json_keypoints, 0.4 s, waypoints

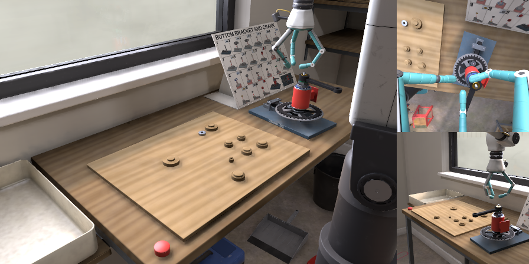R 307 -616 187, 0 0 -100, -56 -83 0, 31, tips 0 -22 168, 19 11 167, -19 11 167. Base. Camera 13 477 532, 46 -76 -46, -86 -52 0
{"arm": {"points": [307.1, -615.8, 307.0, 322.0, -594.6, 187.1, 292.9, -637.1, 187.0], "thumb": [0.0, -22.4, 167.6], "index": [18.8, 10.8, 167.4], "middle": [-19.3, 11.3, 167.5]}, "base": [0.0, 0.0, 0.000]}

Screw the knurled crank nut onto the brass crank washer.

{"arm": {"points": [406.6, -497.2, 241.7, 415.0, -472.7, 121.7, 397.5, -521.3, 121.7], "thumb": [0.0, -22.8, 167.5], "index": [18.9, 10.8, 167.4], "middle": [-19.3, 11.4, 167.4]}}
